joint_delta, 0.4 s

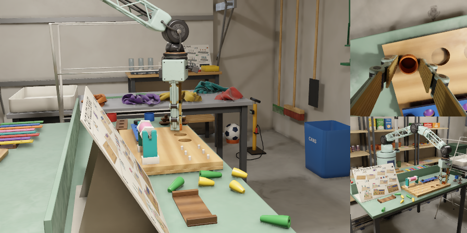R joints -5 69 51 0 60 -155, 1075 91 55, -1 0 -100, -34 -94 0, 54. Torso joints 228. Base. Camera 782 -1412 396, 18 96 -20, 98 -19 -2

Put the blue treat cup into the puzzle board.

R476472514502513494511
